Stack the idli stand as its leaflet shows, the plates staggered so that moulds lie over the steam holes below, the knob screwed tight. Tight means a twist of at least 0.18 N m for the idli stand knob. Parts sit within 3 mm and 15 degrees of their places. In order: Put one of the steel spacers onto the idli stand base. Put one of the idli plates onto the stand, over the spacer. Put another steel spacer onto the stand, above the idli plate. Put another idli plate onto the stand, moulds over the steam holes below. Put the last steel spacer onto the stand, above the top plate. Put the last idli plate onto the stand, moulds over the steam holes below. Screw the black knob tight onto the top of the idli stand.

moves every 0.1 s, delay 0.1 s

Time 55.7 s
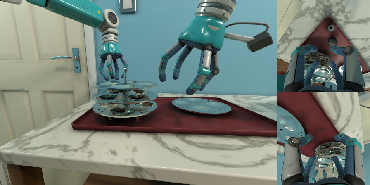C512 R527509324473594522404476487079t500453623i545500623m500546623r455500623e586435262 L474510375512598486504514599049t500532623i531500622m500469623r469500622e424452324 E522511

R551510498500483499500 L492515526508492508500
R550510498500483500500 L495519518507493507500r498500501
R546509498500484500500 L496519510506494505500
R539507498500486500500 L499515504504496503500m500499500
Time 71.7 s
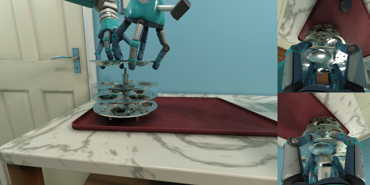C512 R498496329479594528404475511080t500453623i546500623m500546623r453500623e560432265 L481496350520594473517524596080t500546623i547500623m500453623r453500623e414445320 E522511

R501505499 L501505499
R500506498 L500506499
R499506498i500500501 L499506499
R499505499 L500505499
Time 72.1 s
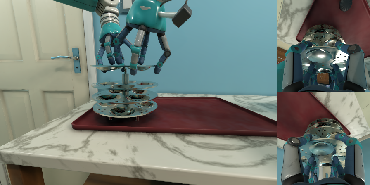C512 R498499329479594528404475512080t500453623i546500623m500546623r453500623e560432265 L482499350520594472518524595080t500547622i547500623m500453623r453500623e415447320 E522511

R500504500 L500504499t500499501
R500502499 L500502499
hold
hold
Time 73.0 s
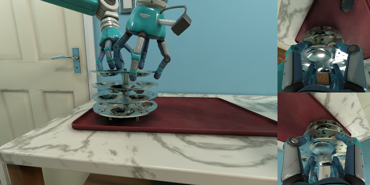C512 R498502329479593529404475512083t500452623i548500623m500548623r452500623e560433266 L482502350521594472518525595083t500548623i548500623m500452623r452500623e414448321 E522511

R503500493i501500500 L496500504
R505497491 L495497506
R506496491 L494496507
R505492492 L494492507
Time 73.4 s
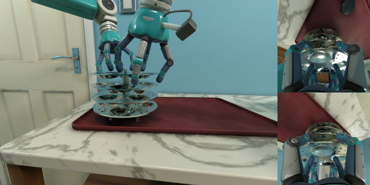C512 R500503327478593530404474511084t500451623i548500623m500548623r452500623e562430264 L480503353522593470519526595084t500549623i548500623m500451623r452500623e414449322 E522511

R504487493 L495487505
R503482495 L497482503e503493498
R501481496 L498481501e503491497
R500487498 L499487500
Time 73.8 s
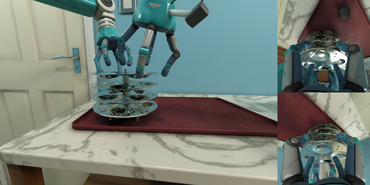C512 R502498324478593530404474511084t500451623i549500623m500548623r452500623e564427261 L478499355522593470519526595084t500549623i548500623m500451623r452500623e415448321 E522511

L500494500
R500498500
L500498499
hold
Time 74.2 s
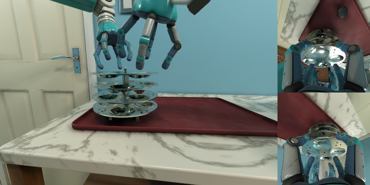C512 R502495324478593530404474511084t500451623i549500623m500548623r452500623e565426260 L478496356522593470519526595084t500549623i548500623m500451623r452500623e416447321 E522511

hold
R506497497t500501500i499500500m500498500r502500500 L500499505501497502500t500496500i496500500m500504500r504500500
R513495494t500506500i491500500m500491500r509500500 L501499511501495503500t500488500i488500500m500512500r512500500
R522492490t500501500i499500500m500499500r502500500 L503500518502491505500i488500500r512500500
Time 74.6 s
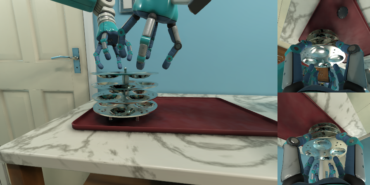C512 R504495323478593530404474511082t500452623i548500623m500547623r453500623e567425259 L478496357521593471516526595080t500547623i546500623m500453623r454500623e418447321 E522511

R529491487t500501500i500500501 L503501523503488507500t500498500i496500500m500504500r504500500
R535489485t500499500i502500500 L504502527503486508500t500494498i490500498m500510498r510500498
R539488484i501500500 L504503528504485508500t500498500i498500500m500502500r502500500
R536489485500500500500 L503508526505484509500t500493499i492500499m500508499r508500499
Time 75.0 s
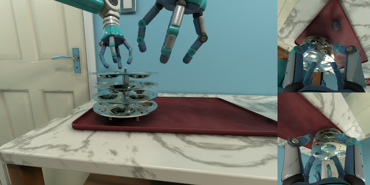C512 R515492319478593530404474511079t500454623i546500623m500546623r455500623e577421255 L480496366517596476499524597063t500539623i537500623m500462623r463500623e425447323 E522511

R529491487 L503511522505483508500t500499501i501500501m500499501r499500501
R521493490 L502516517505483507500
R514494493 L502520512505483507500
R507496496 L501525507506483507500t500501500m500499500
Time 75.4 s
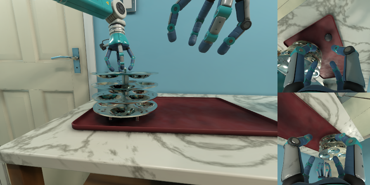C512 R528488314478593531404473511080t500454623i546500623m500547623r454500623e588419247 L481502376510598486473516595056t500535623i534500623m500466623r466500623e434450324 E522511

L501528503506483506500i501500500
R500499499 L499528500506485505500
L499525499505487504500
L500517499504490503500
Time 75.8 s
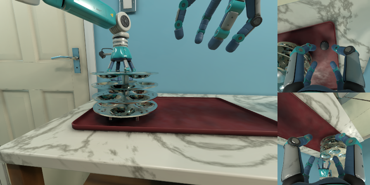C512 R530487313478593530404474511080t500454623i547500623m500547623r454500623e590419246 L481514379503600496450505586058t500536623i535500623m500465623r465500623e435452325 E522511

L500511499503493502500
L500505499
L500501499500499500500
hold
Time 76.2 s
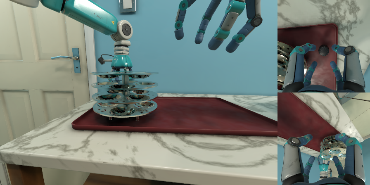C512 R530488313478593530404474511080t500454623i547500623m500547623r454500623e590419246 L481520379500600500440500580058t500536623i535500623m500465623r465500623e434453325 E522511

hold
hold
L500505499t500495500i495500500m500505500r506500500
L500511500
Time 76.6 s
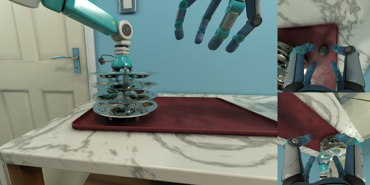C512 R530488313478593530404474511080t500454623i547500623m500547623r454500623e590419246 L481520379500600500440500580058t500536623i535500623m500465623r465500623e434453325 E522511

L500514500t500495500i494500500m500505500r506500500
L500513499t500495500i494500500m500505500r506500500
L500510499t500495500i494500500m500505500r506500500
L500505499t500495500i494500500m500505500r506500500
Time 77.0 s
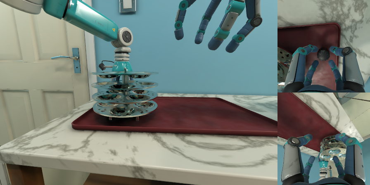C512 R530488313478593530404474511080t500454623i547500623m500547623r454500623e590419246 L481527379500600500440500580044t500529623i528500623m500471623r473500623e435456326 E522511

L500502499t500495500i494500500m500505500r506500500
Lt500495500i494500500m500505500r506500500
Lt500495500i494500500m500505500r506500500
Lt500494500i499500500m500506500r501500500
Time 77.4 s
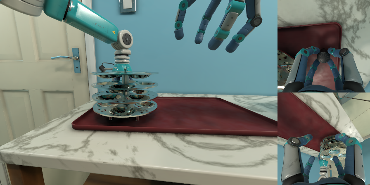C512 R530488313478593530404474511080t500454623i547500623m500547623r454500623e590419246 L481528379500600500440500580033t500523623i523500624m500477623r478500624e435457326 E522511

Lt500499500i497500499m500501500r503500499
Lt500486493i478500489m500519490r522500489
Lt500474484i463500475m500535476r537500474
Lt500467476i456500461m500543463r544500460
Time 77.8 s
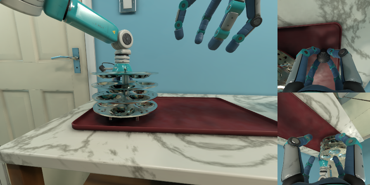C512 R530488313478593530404474511080t500454623i547500623m500547623r454500623e590419246 L481528379500600500440500580028t500520623i521500623m500479623r480500624e435457326 E522511

Lr543500461
Lt500469477i457500463m500541465r543500462
L500496499
L500489499500497500500e502493498
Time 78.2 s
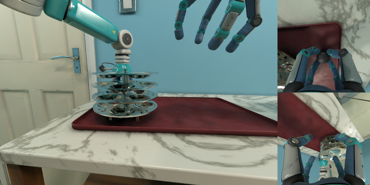C512 R530488313478593530404474511080t500454623i547500623m500547623r454500623e590419246 L481528379500600500440500580026t500519622i520500623m500480622r481500623e435457326 E522511

L500480499500494500500e502488496
L500468499501491500500
L499459499500489500500
L499451499500487500500
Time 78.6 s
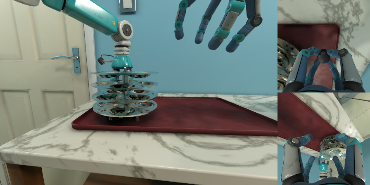C512 R530487313478593530404474511080t500454623i547500623m500547623r454500623e590419246 L481518379500600500433500574026t500519622i520500623m500480622r481500623e435452325 E522511

L500448496500484500500
L502452487500483500500
L504459476500482500500
L506472462500482500500
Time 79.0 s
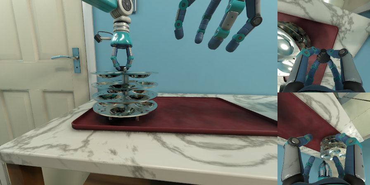C512 R530487313478593530404474511080t500454623i547500623m500547623r454500623e590419246 L482498375500600500417500556026t500519622i520500623m500480622r481500623e435443321 E522511

L508485453500483500500
L509492449500484500500
L509495449500484500500e488476483
L508496452499486500500
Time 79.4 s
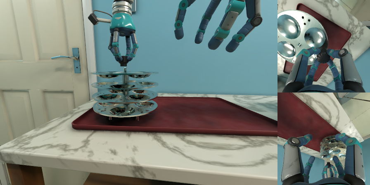C512 R530487313478593530404474511080t500454623i547500623m500547623r454500623e590419246 L486492356500600501406500534026t500519622i520500623m500480622r481500623e428431315 E522511

L507496458499488500500
L505497470500491500500
L503497482500494500500
L501498490
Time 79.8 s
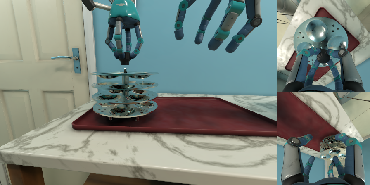C512 R530488313478593530404474511080t500454623i547500623m500547623r454500623e590419246 L489492341500600501402500519026t500519622i520500623m500480622r481500623e425424309 E522511

L501498495499499500500
hold
L500498499
hold
hold
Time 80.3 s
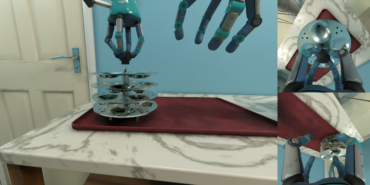C512 R530488313478593530404474511080t500454623i547500623m500547623r454500623e590419246 L489491339500600500401500517026t500519622i520500623m500480622r481500623e425423308 E522511

hold
L500501500
L500502501
L499503501
L499503500
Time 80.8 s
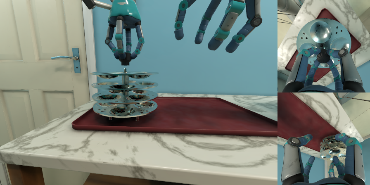C512 R530488313478593530404474511080t500454623i547500623m500547623r454500623e590419246 L489492339500600500401500517026t500519622i520500623m500480622r481500623e426424308 E522511

L500504499
L500504499
L500504499
L500504499
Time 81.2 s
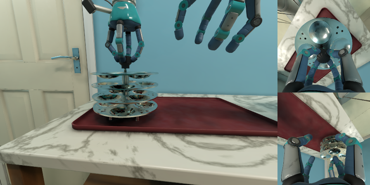C512 R530488313478593530404474511080t500454623i547500623m500547623r454500623e590419246 L489494339500600500401500517026t500519622i520500623m500480622r481500623e426424309 E522511

L500504499
L500503499
hold
hold
L500503499500514500500
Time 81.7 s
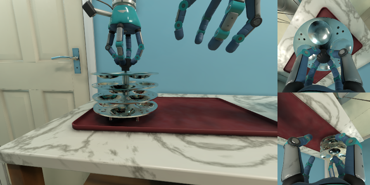C511 R530488313478593530404474511080t500454623i547500623m500547623r454500623e590419246 L489496339500600500401500517026t500519622i520500623m500480622r481500623e426425310 E522511

L500504499500529500500
L500504499500542500500
L500504499500552500500
L500504499500556500500e496511508
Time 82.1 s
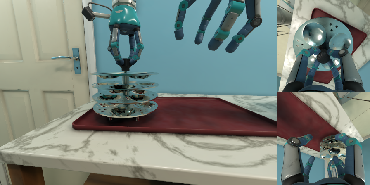C511 R530488313478593530404474511080t500454623i547500623m500547623r454500623e590419246 L489496340500600500414500551026t500519622i520500623m500480622r481500623e424427311 E522511

L500504499499557501500e498510507
L500504499499558501500
L500504498500558500500
L500504498500557500500
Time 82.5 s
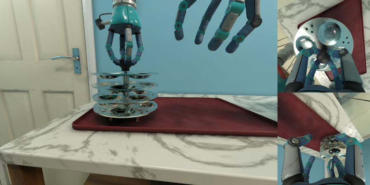C511 R530488313478593530404474511080t500454623i547500623m500547623r454500623e590419246 L489496340500600500479500598026t500519622i520500623m500480622r481500623e423432314 E522511

L500504498499557500500
L500504498499557501500e499510506
L500504498500558500500e499509505
L500504498500557500500e499511506
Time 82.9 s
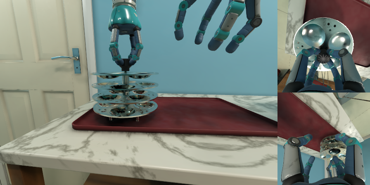C511 R530488313478593530404474511080t500454623i547500623m500547623r454500623e590419246 L489496339500600500558500581026t500519622i520500623m500480622r481500623e421436317 E522511

L500504498499557500500e499512506
L500504498499558501500i457499464m500541465r542499463e499511506
L500504498500558501500e499511506
L500504498500558500500e499510505
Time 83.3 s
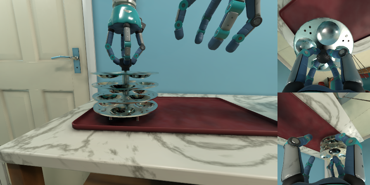C511 R530487313478593530404474511080t500454623i547500623m500547623r454500623e590419246 L489496339500600500599500513026t500519622i520500623m500480622r481500623e420440319 E522511

L500504498499558500500
L500504498499558501500
L500504498499557501500
L500504498499558500500e499509504
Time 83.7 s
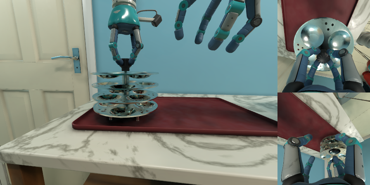C511 R530488313478593530404474511080t500454623i547500623m500547623r454500623e590419246 L489496339500600501576500435026t500519622i520500623m500480622r481500623e420444320 E522511

L500504498499558500500
L500504498500558500500
L500504499500557500500
L500504499499558501500
